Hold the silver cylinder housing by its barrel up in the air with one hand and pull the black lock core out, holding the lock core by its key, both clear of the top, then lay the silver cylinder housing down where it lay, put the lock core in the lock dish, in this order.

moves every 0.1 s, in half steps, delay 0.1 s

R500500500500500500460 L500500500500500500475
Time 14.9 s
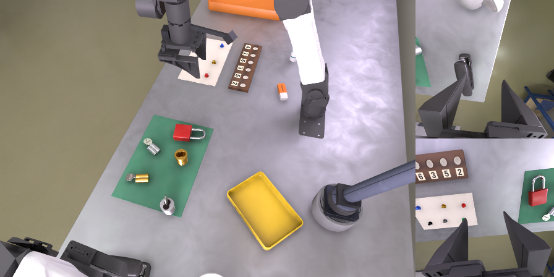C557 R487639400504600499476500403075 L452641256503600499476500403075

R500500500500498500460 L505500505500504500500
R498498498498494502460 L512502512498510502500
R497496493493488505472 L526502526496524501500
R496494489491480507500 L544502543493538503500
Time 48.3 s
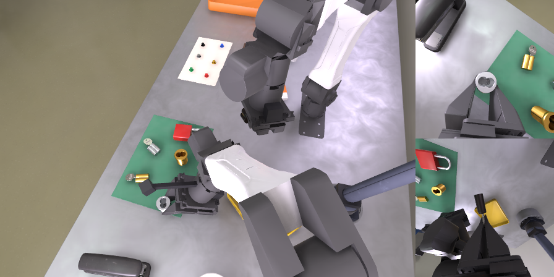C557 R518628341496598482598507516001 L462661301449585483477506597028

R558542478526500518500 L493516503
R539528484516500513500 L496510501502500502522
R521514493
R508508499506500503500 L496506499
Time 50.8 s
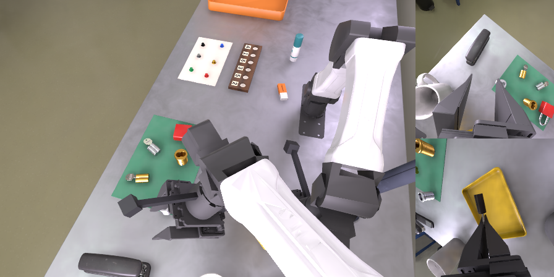C557 R523650305463592511591534525001 L465630283448584483472502596050

R498510502502502502500 L498494500
R500522502
R500532500499504504500
R498538502
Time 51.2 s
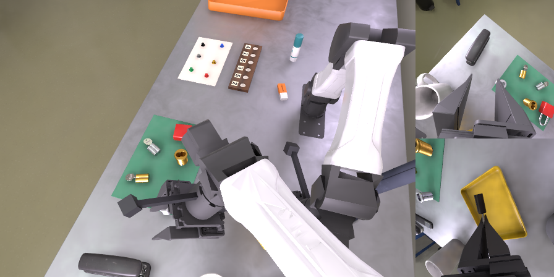C557 R523652305463592512591534524001 L465630283448584483472502596050

R498540500499504504500
R496532501
R495526503
R500516502
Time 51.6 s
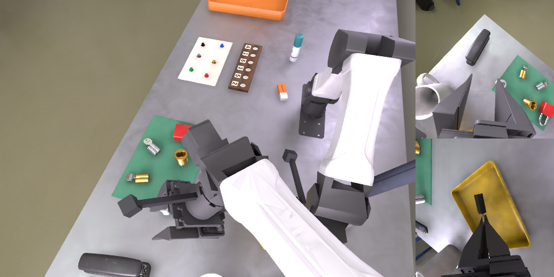C557 R523659305462592512591535521001 L465630283448584483472502596050

R500510502501500504513
hold
hold
hold
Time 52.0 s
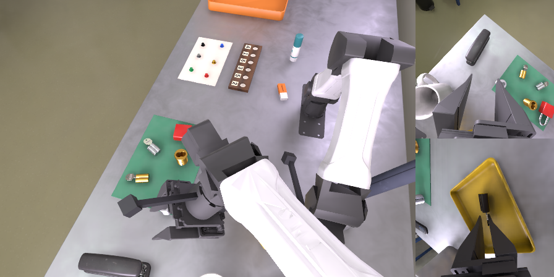C557 R522661305460591511590537521014 L465630283448584483472502596050

hold
R503508505502500498500
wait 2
R503504505
R505500505
R510490502
R508478503502500498521
R505458507
R502442512
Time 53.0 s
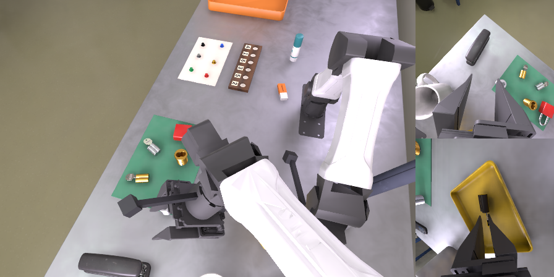C557 R523660306460591513591536522014 L465630283448584483472502596050

R499428520
R494422529496500499500
R488426537
R486434538
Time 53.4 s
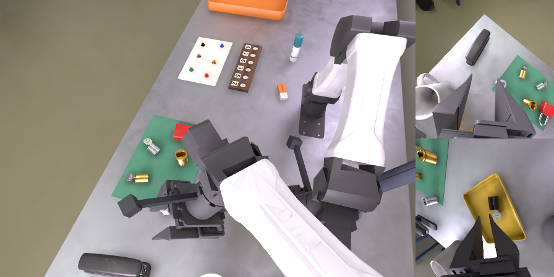C557 R523648309460591513591536522029 L465630283448584483472502596050

R489452531
R495466521
R496480512
hold
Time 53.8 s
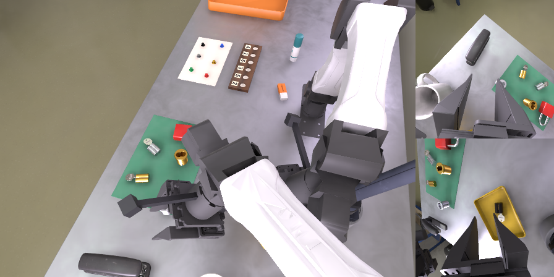C557 R520639316461591513591536521035 L465630283448584483472502596050

hold
hold
hold
hold
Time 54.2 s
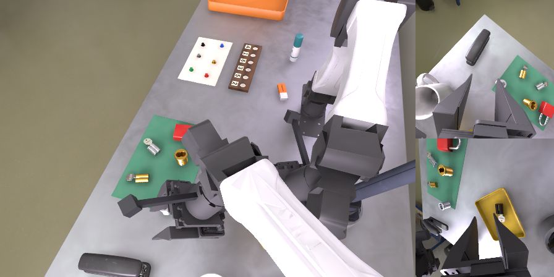C557 R520638316461591513591536521035 L465630283448584483472502596050

hold
hold
hold
hold
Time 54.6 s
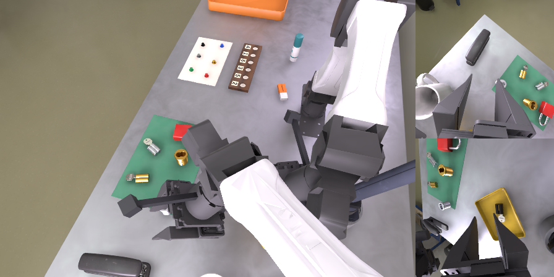C557 R520638316461591513591536521035 L465630283448584483472502596050

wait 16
R500494500
done
